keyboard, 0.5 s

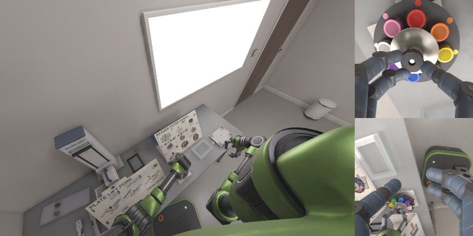R 346 751 341, -16 99 2, 48 9 -87, 32, tips 0 -25 146, 12 24 146, -12 24 146. L 21 934 295, 3 100 -9, -24 9 97, 16, tips 0 17 144, 12 -22 147, -12 -11 145. Base. Camera 1823, 0 77 64, 100 0 0

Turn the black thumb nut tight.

L> d2 s1 e15 x16 index 0 1 -2 middle 0 -1 0
